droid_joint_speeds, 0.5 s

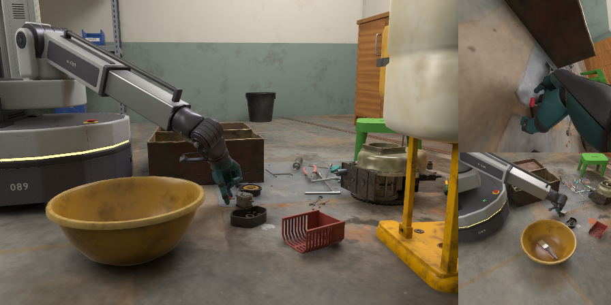R joints 45 67 243 38 -73 -133, 594 -393 33, 23 -16 -96, 36 93 -7, 35, tips 15 10 122, 15 85 123, 6 36 86, -9 31 79, -18 33 70. Torso joints 19. Camera 361 -1426 375, 22 96 -19, 97 -23 -2

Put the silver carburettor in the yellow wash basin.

[-0.17, 0.03, -0.150, -0.21, 0.77, 0.74, 0.61, 0.000, 0.000, 0.000, 0.000, 0.000, 0.000, 0.000, 0.000, 0.000, 0.000, 0.000, 0.000, 0.000, 0.000, 0.000, 0.000]
